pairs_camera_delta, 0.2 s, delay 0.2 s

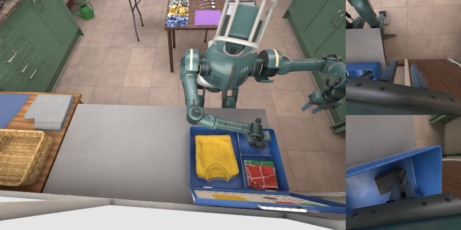R 517 162 914, 55 42 73, 83 -20 -51, 11. L 724 -27 822, 3 46 88, 95 26 -17, 41. Base. Camera 1725, -5 -46 -89

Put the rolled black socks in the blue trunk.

R: position x=-5 y=+2 z=+3 rotation rx=-0.9 ry=+13.1 rz=-6.6 grip=-5 | L: position x=+0 y=+0 z=+0 | base forward=+0 left=+0 turn_left=+0.0
